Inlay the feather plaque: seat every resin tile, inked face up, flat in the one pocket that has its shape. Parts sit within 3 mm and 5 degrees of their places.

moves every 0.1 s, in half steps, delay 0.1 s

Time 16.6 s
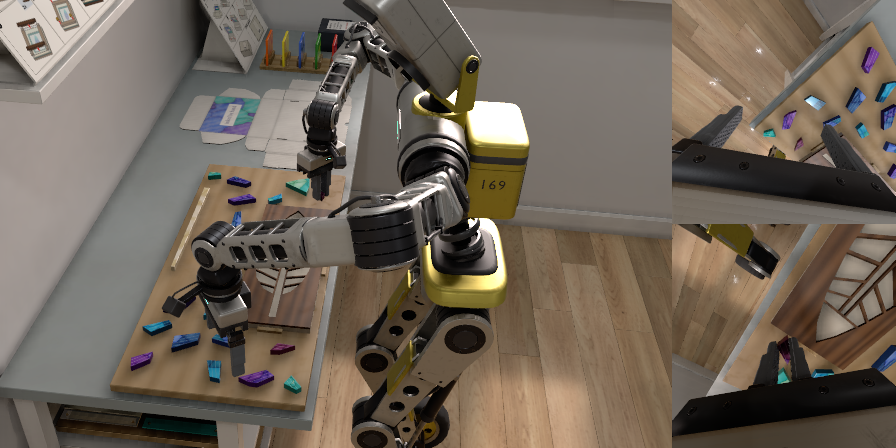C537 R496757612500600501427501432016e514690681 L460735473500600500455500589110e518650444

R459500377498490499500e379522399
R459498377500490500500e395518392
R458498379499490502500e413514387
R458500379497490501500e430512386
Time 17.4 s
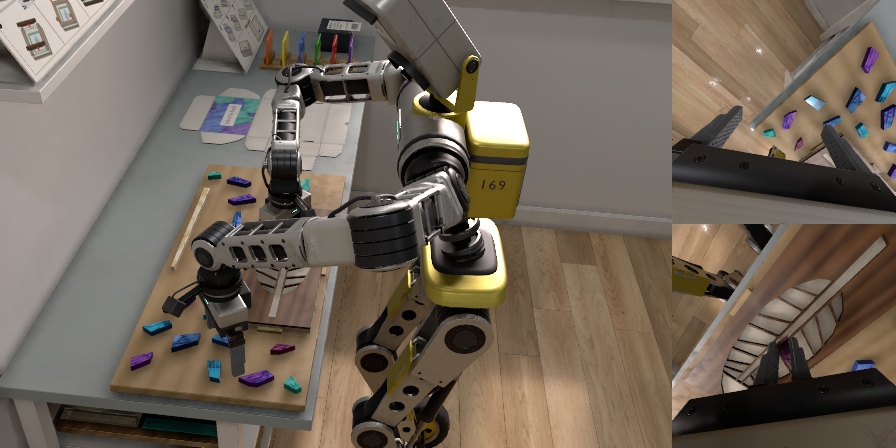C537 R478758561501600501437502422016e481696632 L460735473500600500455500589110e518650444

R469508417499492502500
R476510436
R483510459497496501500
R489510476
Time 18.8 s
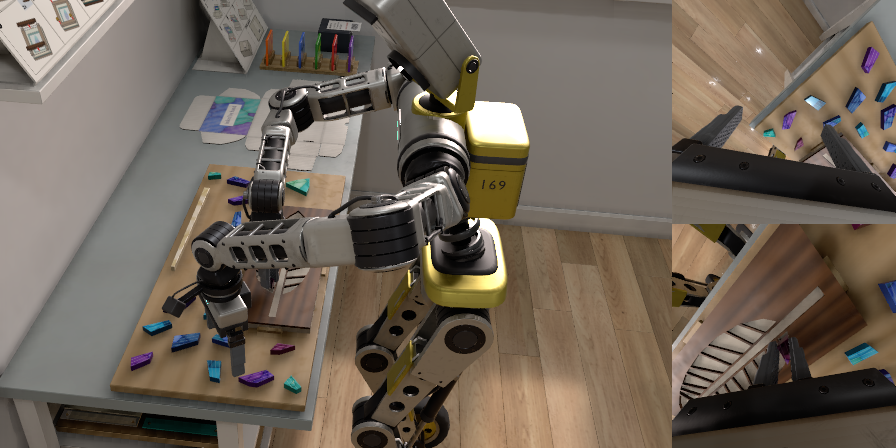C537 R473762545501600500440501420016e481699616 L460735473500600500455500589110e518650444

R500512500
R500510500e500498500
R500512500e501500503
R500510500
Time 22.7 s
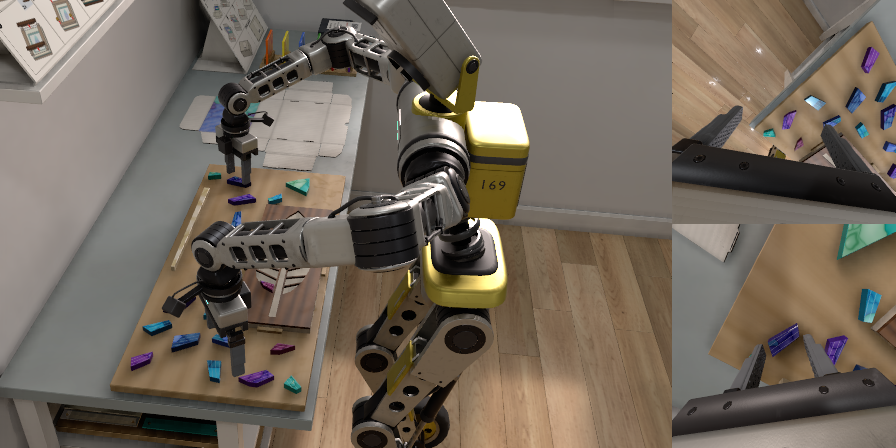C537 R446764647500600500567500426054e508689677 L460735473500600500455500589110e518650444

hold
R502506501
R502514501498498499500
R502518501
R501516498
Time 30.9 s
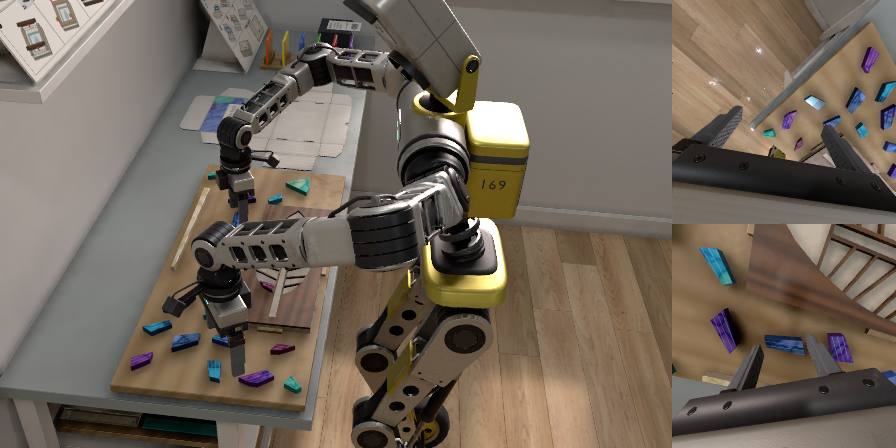C537 R450764607500600500540500408060e494693662 L460735473500600500455500589110e518650444

hold
hold
R503508499
R502516501e500500500
R500518500498502499500
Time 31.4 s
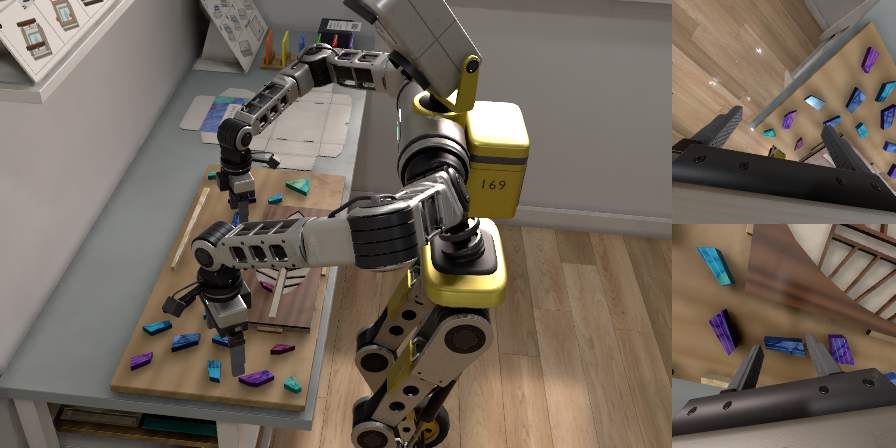C537 R451766607500600500540500408060e494694662 L460735473500600500455500589110e518650444

R498514499
R501510498500500500500
R500506500
hold
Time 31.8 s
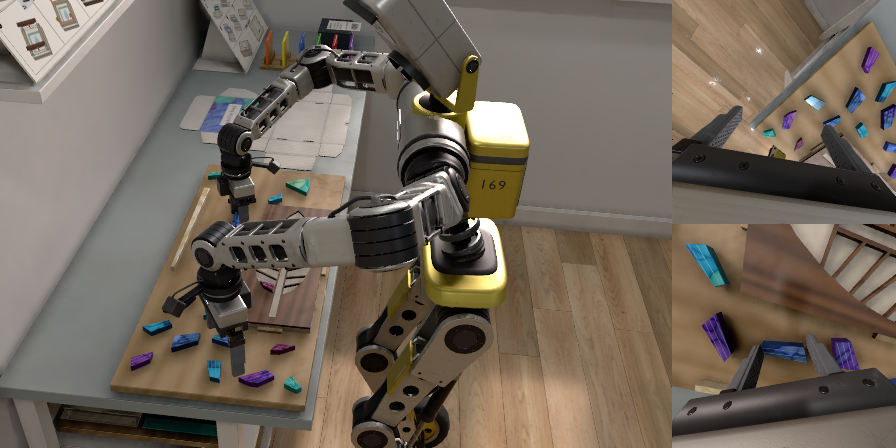C537 R451768607500600500539500408060e494694661 L460735473500600500455500589110e518650444

hold
R500500500500500500491
hold
hold
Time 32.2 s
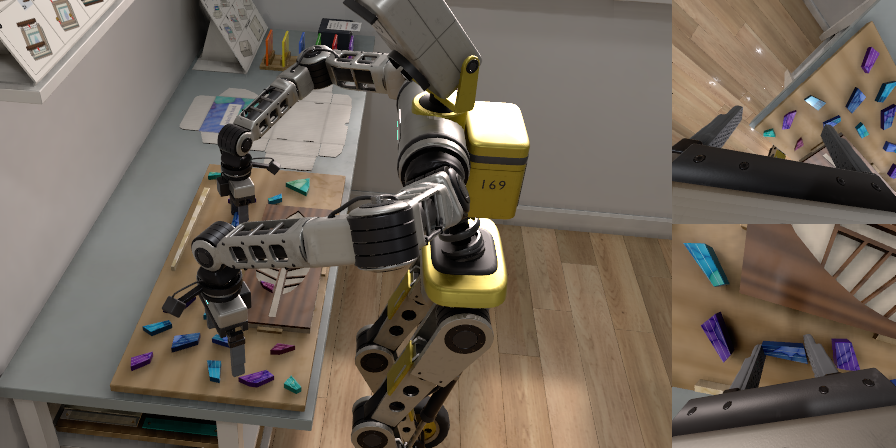C537 R451768607500600500539500408053e494695661 L460735473500600500455500589110e518650444

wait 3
R500484500
R501468498500498500500
R506460490500490500500
R518464476500478500500
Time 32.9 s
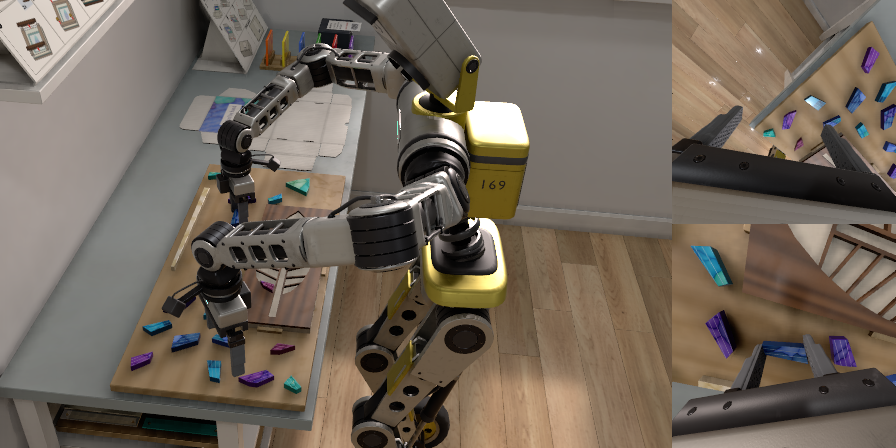C537 R451764606500600500540500409052e494692662 L460735473500600500455500589110e518650444

R529470457500460500500
R539476442500446500500
R547486428500434500500e477492469
R550492423500428500500e474492462
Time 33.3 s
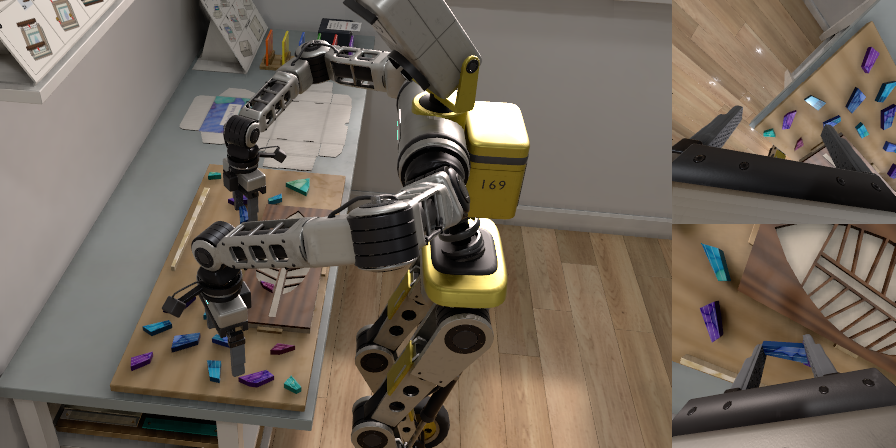C537 R458758596500600500567500426052e491690658 L460735473500600500455500589110e518650444

R552500424500430500500
R548504431500436500500
R539508444501448498500
R529510457498460499500
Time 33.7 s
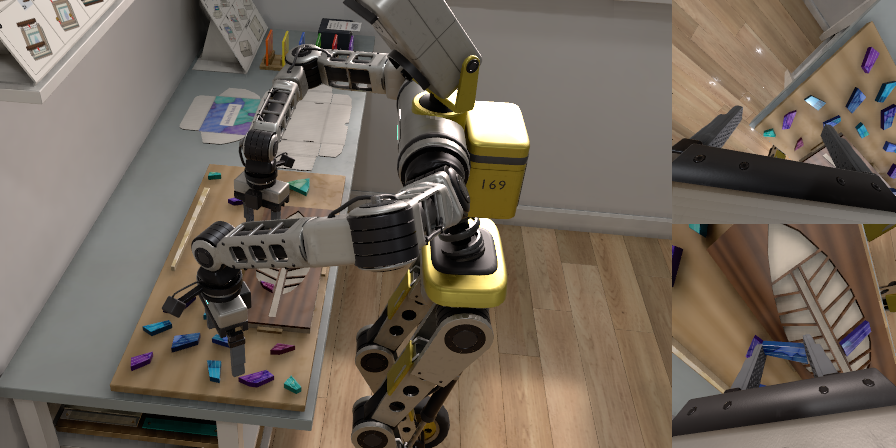C537 R468758581500600500595500468052e486691649 L460735473500600500455500589110e518650444

R518512471498474499500
R510510485500486500500
R504508493
R501508498
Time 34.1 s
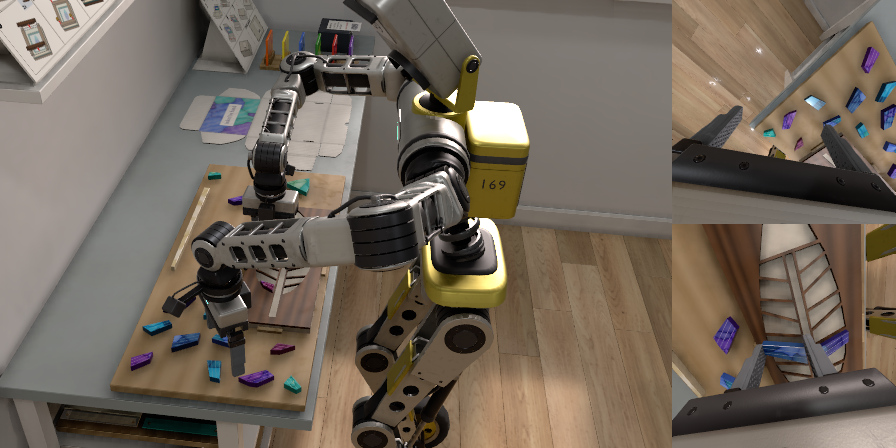C537 R472760576500600500599500484052e485692645 L460735473500600500455500589110e518650444

hold
R500502500
R500502500
hold
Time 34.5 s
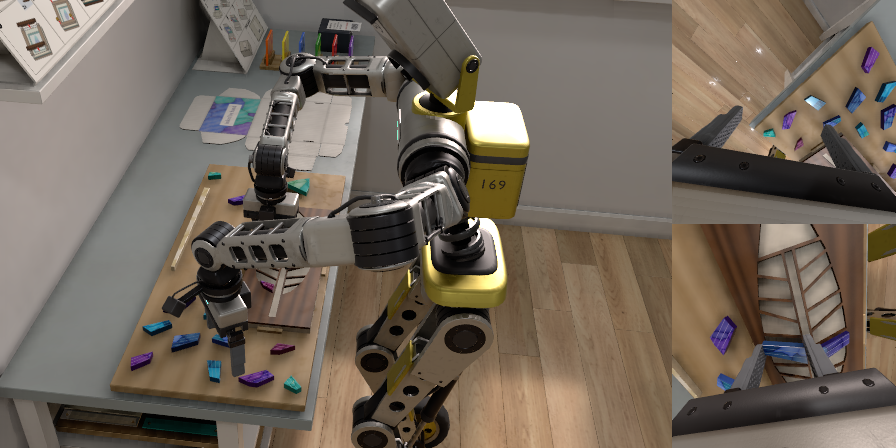C537 R472761576500600500599500484052e485693645 L460735473500600500455500589110e518650444

hold
hold
R500502500
R499506502
R499510502
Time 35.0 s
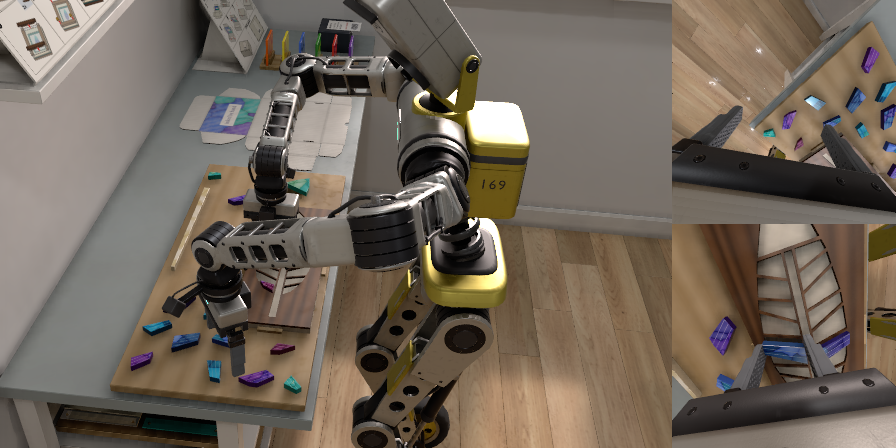C537 R472762576500600500599500484052e485693645 L460735473500600500455500589110e518650444

R499512502
R500512500
R500512500
R500510500
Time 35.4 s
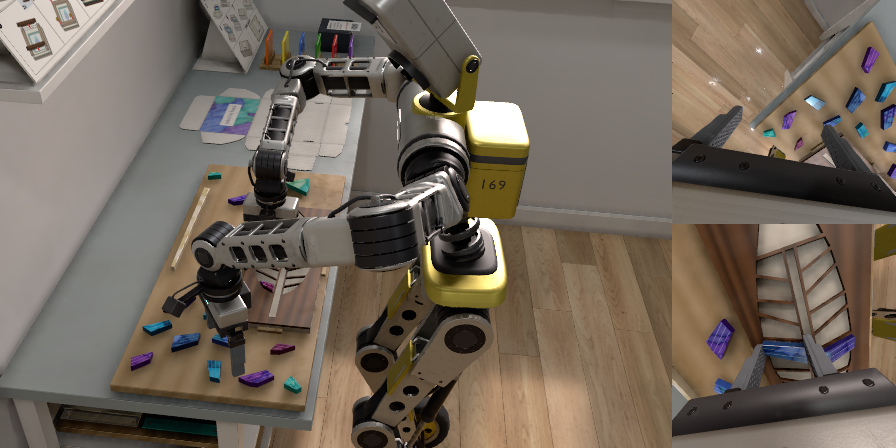C537 R472765576500600500599500484053e485694645 L460735473500600500455500589110e518650444

hold
R500502500500500500504
hold
hold
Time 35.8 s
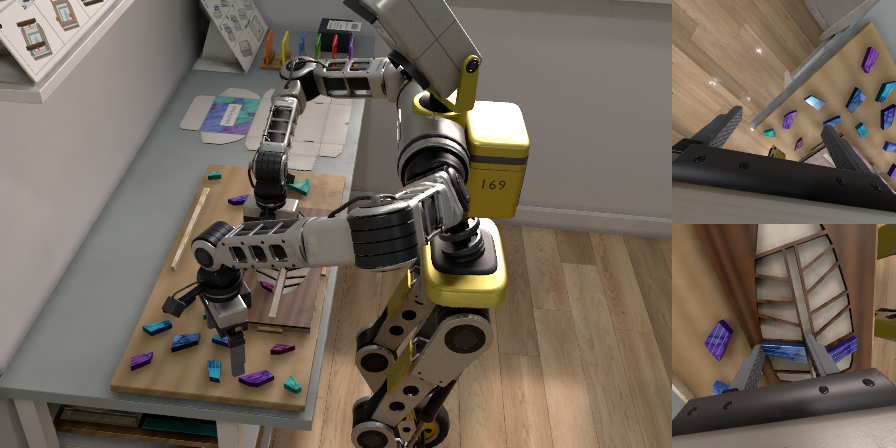C537 R472765576500600500599500484056e485695645 L460735473500600500455500589110e518650444

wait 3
R500488500
R501476503500502500500
R501470510500514500500
R500472519500530500500e504480519
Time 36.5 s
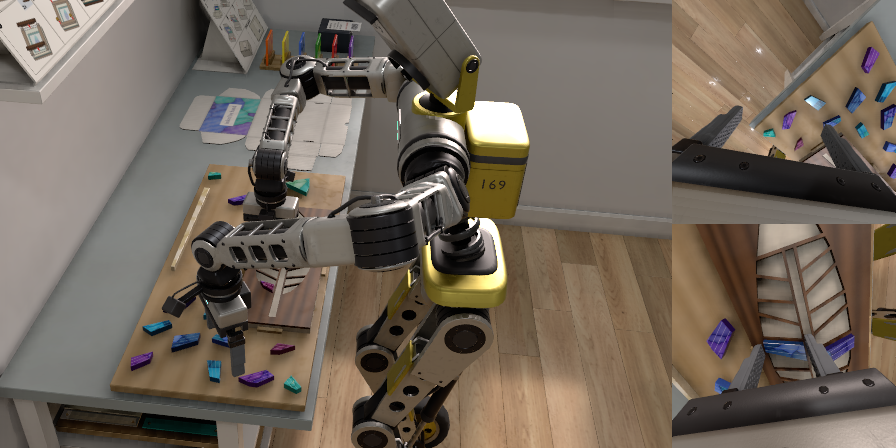C537 R472762576500600500598500482056e485693646 L460735473500600500455500589110e518650444

R498478534500552500500
R498484548500572500485
R499490558501588498500
R499494563500596500500
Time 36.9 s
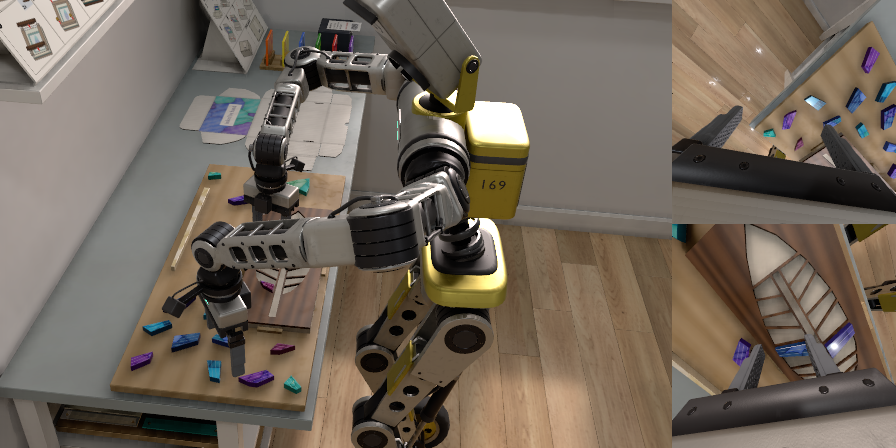C537 R471758584500600500582500443041e489691655 L460735473500600500455500589110e518650444

R499498563500598500500e535498553
R498500564500600500500
R498500564500600500500
R499500566500600500500
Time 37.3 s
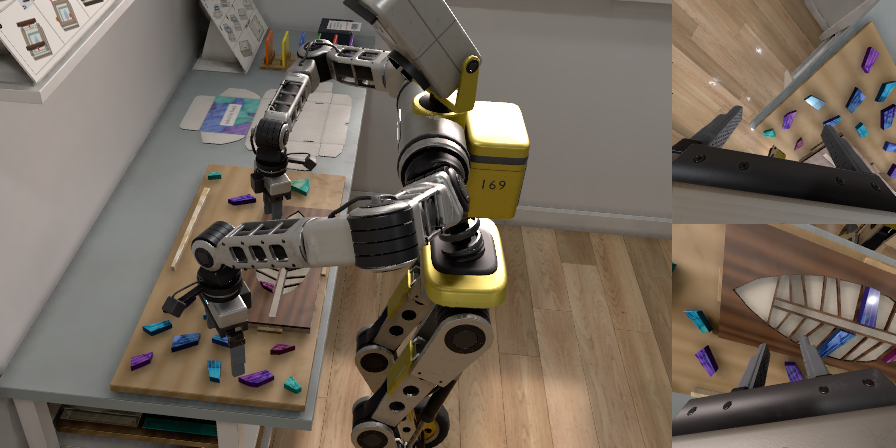C537 R471757598500600500522500403041e498692666 L460735473500600500455500589110e518650444

R499500566501600498500
R498500564501600498500e541494540
R498502564500600500500e544492539
R498502564500600500500e544496535
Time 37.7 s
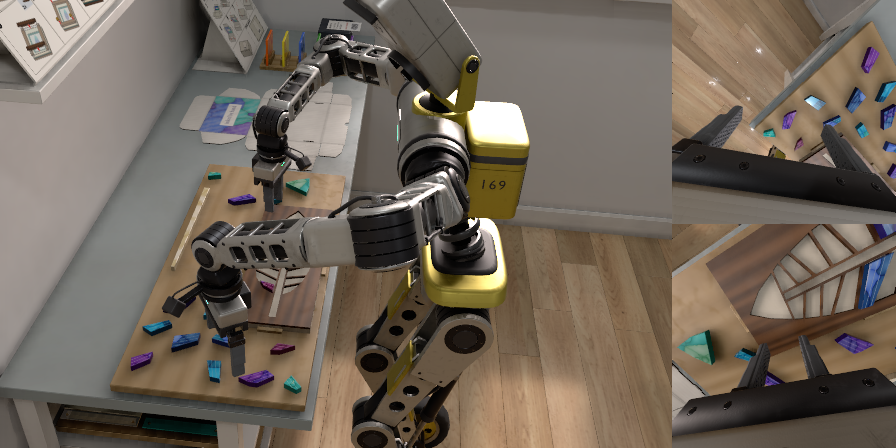C537 R470757612500600500451500413041e507691675 L460735473500600500455500589110e518650444

R498506560500594500500e540500527
R498510556500586500500e536500522
R500516545500570500500
R499518535500554500500
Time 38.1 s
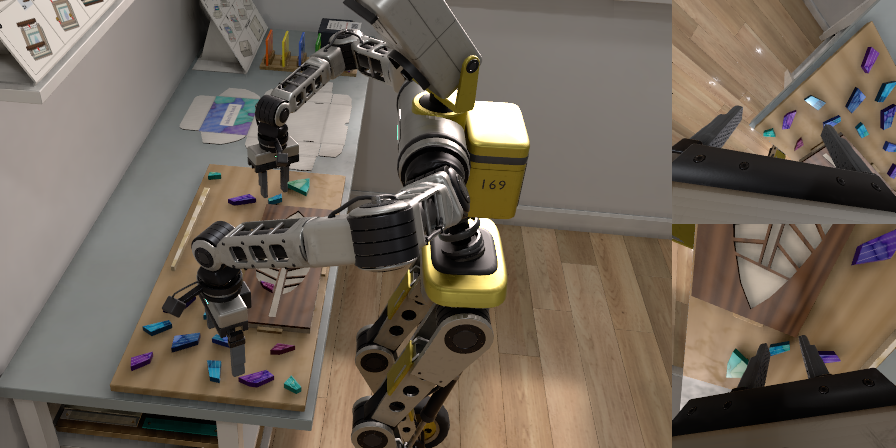C537 R470759625500600499407500462041e515691681 L460735473500600500455500589110e518650444

R498518522500534500500
R499518513500520500500
R500516504
R502514501
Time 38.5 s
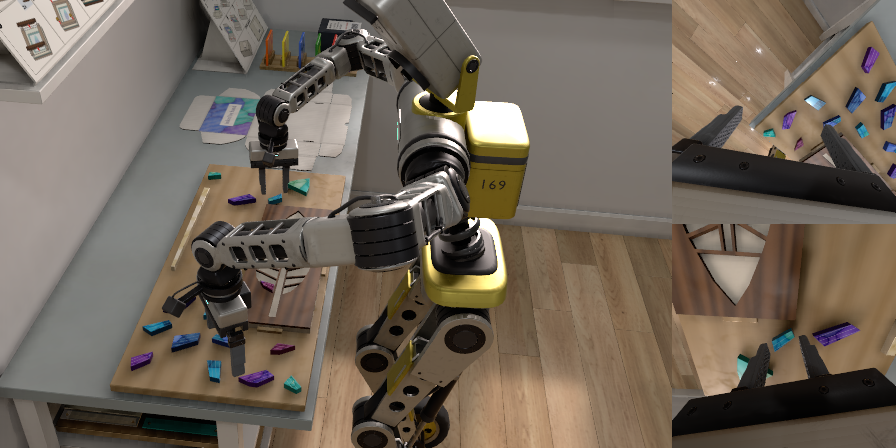C537 R470763629500600499401500485041e517693682 L460735473500600500455500589110e518650444

R500508500
R500504500
hold
hold
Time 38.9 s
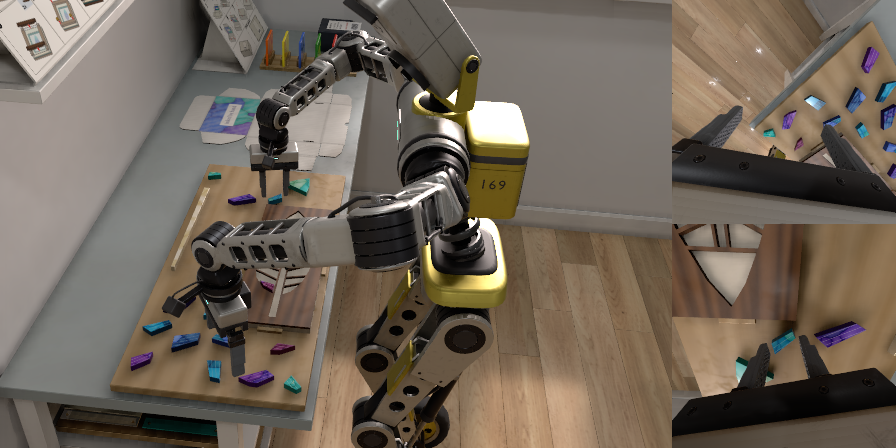C537 R470764629500600499401500485041e517693681 L460735473500600500455500589110e518650444

hold
R498508499
R498516499502502501500
R501518498
R503516499
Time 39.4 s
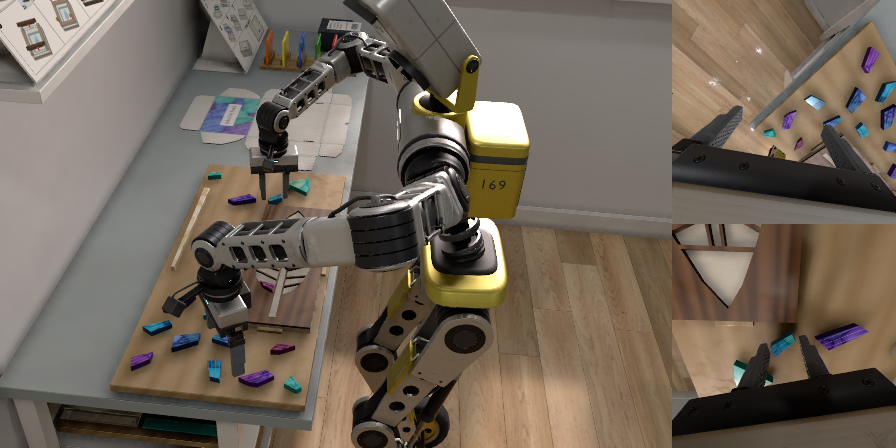C537 R470767629500600500401500485041e516694681 L460735473500600500455500589110e518650444

R500510500
R499506502
hold
hold
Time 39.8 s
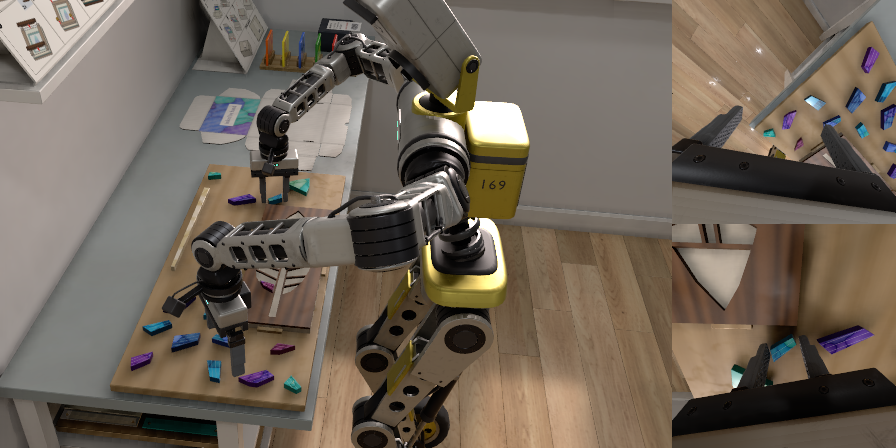C537 R470768629500600500401500485041e516695681 L460735473500600500455500589110e518650444

R500500500500500500491
hold
hold
hold
R500484500
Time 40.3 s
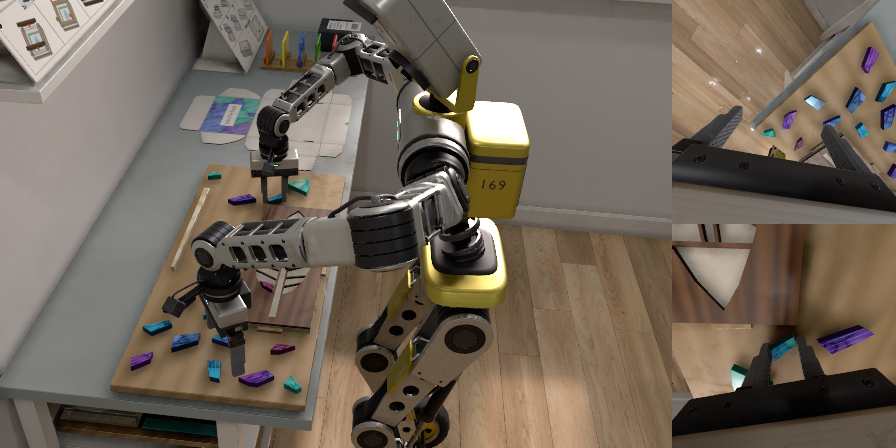C537 R470768629500600500401500486035e516695681 L460735473500600500455500589110e518650444

R501468498500498500500
R504460493500484500500
R507464485500468500500
R512470477501446498500
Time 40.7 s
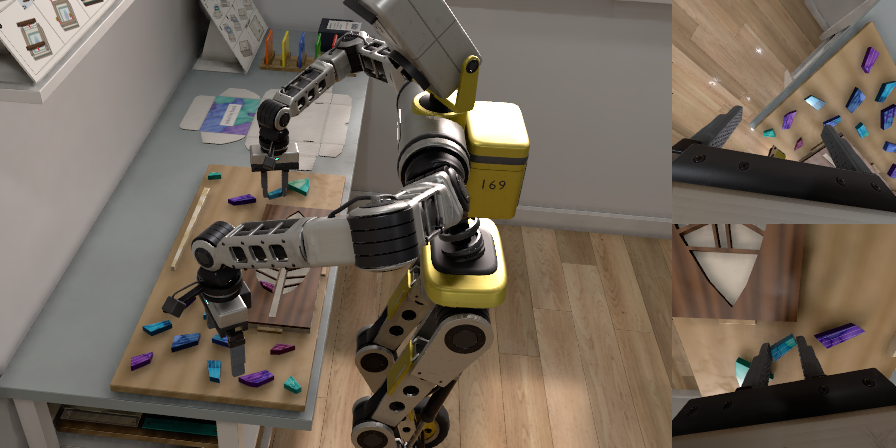C537 R470762628500600500403500478035e516692681 L460735473500600500455500589110e518650444

R516476467500428500500e484488492
R520486461500412500500e480490490
R522492457500402500500e480494490
R524496458500398500500e480498487
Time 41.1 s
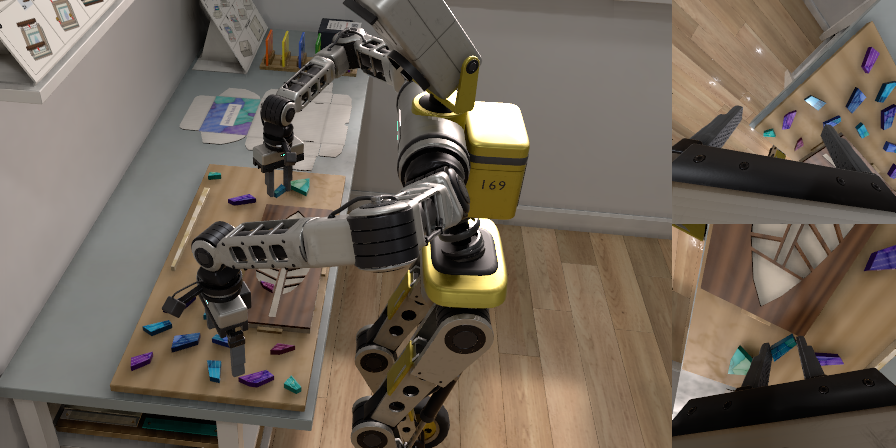C537 R474758621499600500430500429035e513691680 L460735473500600500455500589110e518650444

R522498457498398499500e477502483
R523500455498398499500e474498481
R523500455500398500500
R523500455500398500500
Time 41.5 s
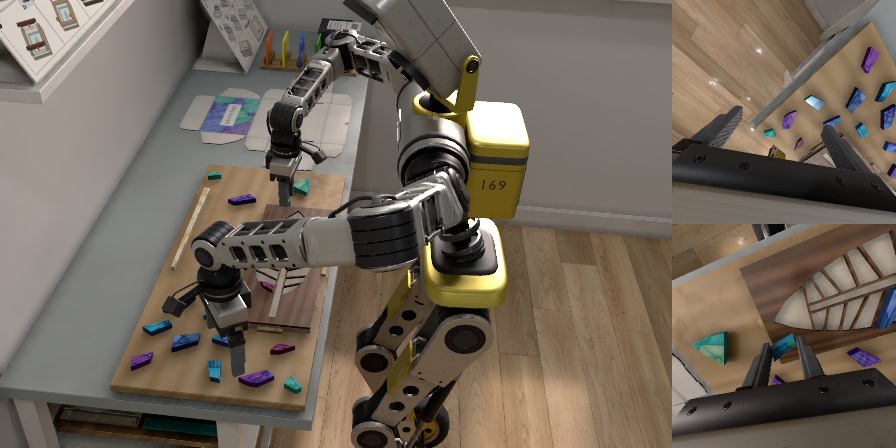C537 R479757611500600499498499400035e508690676 L460735473500600500455500589110e518650444

R523500455500398500500
R523500455500398500500
R524502458500400500500e469498471
R523504460500404500500e469494471
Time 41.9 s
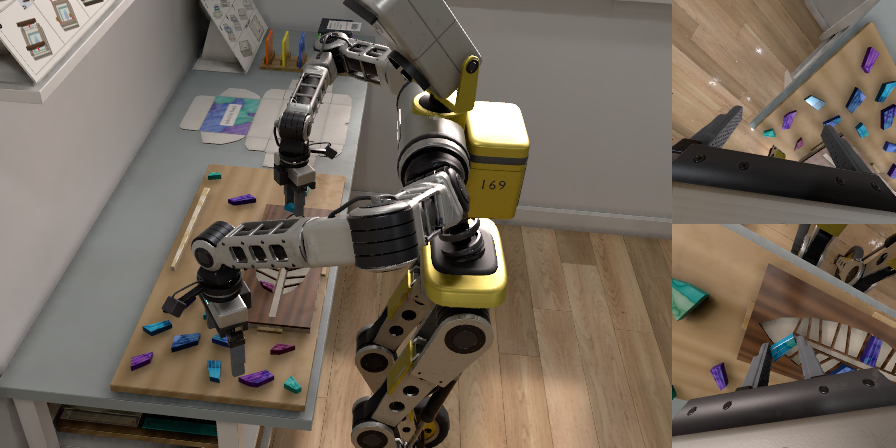C537 R484757602500600500567500426035e501691670 L460735473500600500455500589110e518650444

R519506462500412500500e470494472
R517508468500428500500
R512510477500446500500
R507510485498464499500
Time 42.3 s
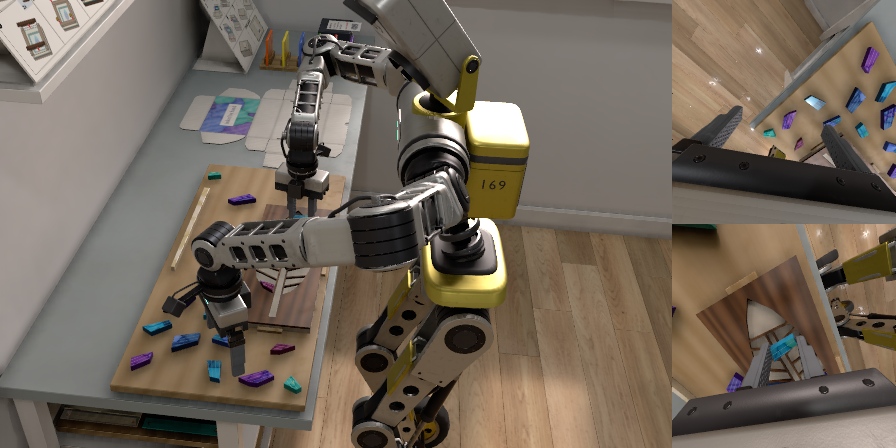C537 R488759595500600500597500476035e496690665 L460735473500600500455500589110e518650444

R505510492498480499500
R502510497500492500500
R501508498
hold
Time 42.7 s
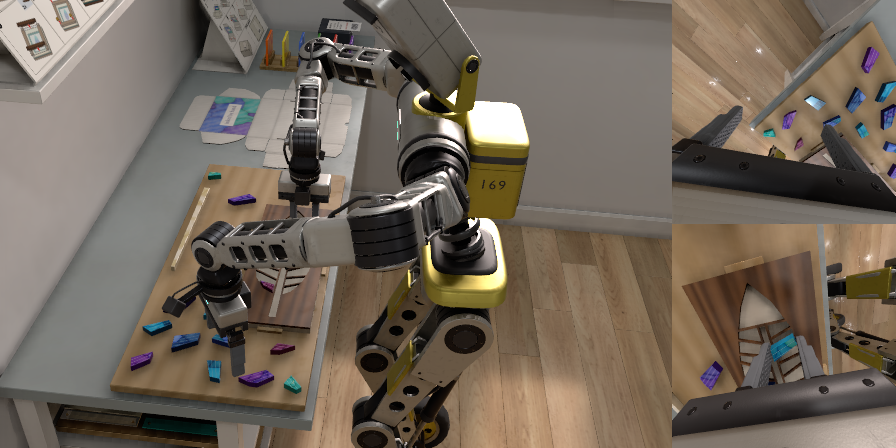C537 R489761593500600500599500490035e495691664 L460735473500600500455500589110e518650444

R500502500
R500502500500500500500
hold
hold
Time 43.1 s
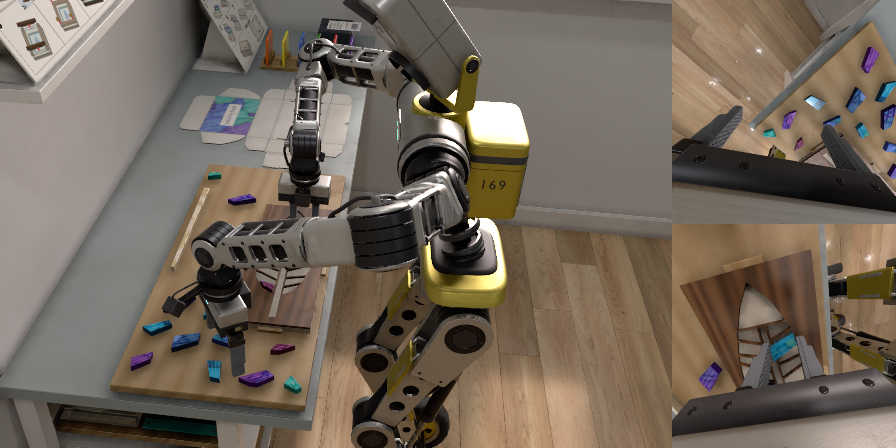C537 R489762593500600500599500490035e495692663 L460735473500600500455500589110e518650444

hold
R499502502
R499508502500498500500
R499510502
R500512500
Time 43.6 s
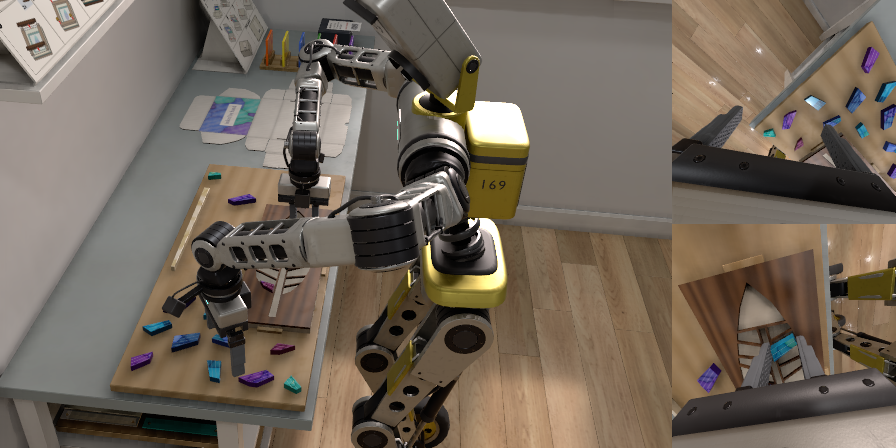C537 R489763593500600500600500490035e495692663 L460735473500600500455500589110e518650444

R500512500
R500510500
R500508500
R500506500
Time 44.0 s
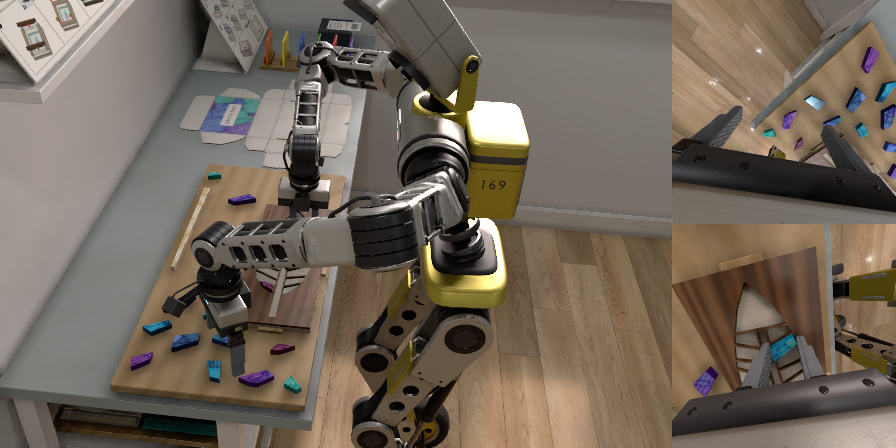C537 R489765593500600500600500490035e495693663 L460735473500600500455500589110e518650444

R500504500500500500504
hold
hold
hold
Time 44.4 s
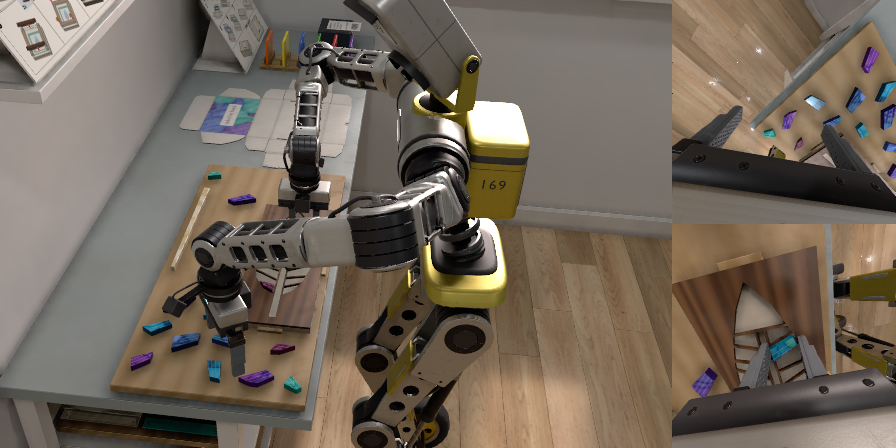C537 R489765593500600500600500490039e495694663 L460735473500600500455500589110e518650444

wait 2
R500488500
R498476503
R487470513
R476472527
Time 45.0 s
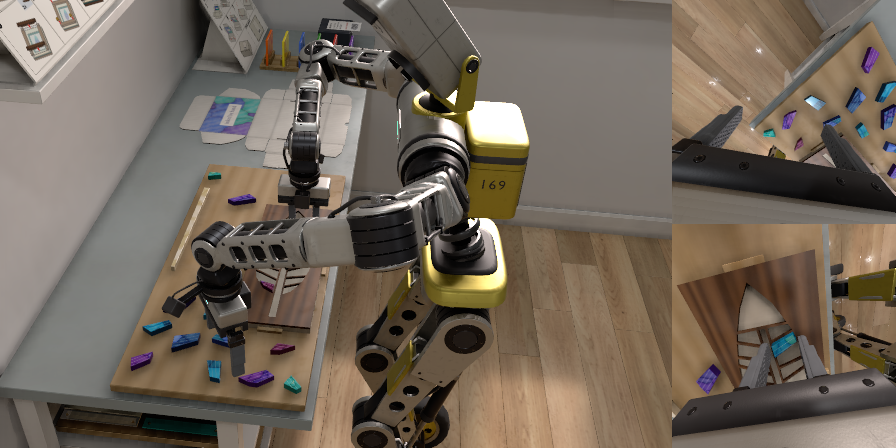C537 R488761594500600500600500491039e496691665 L460735473500600500455500589110e518650444

R457478546
R439484563
R428490578
R421492585
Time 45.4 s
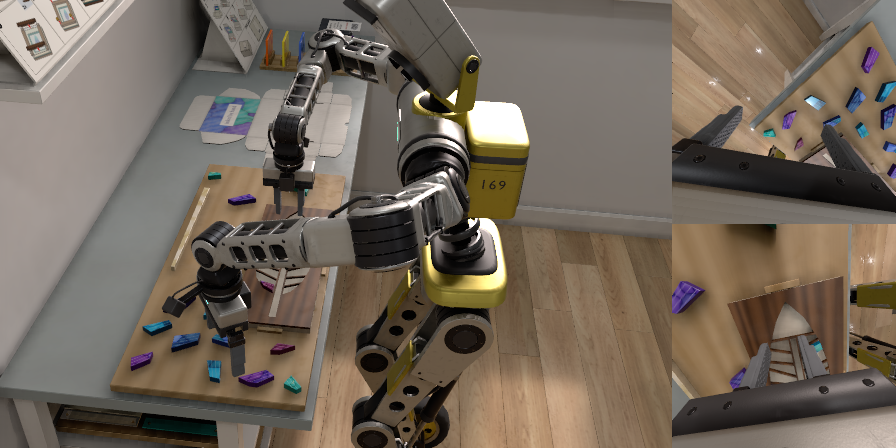C537 R476758607500600499600499490039e502687672 L460735473500600500455500589110e518650444

R419496588
R417500587e517486515
R417500587502498501500
R419500588
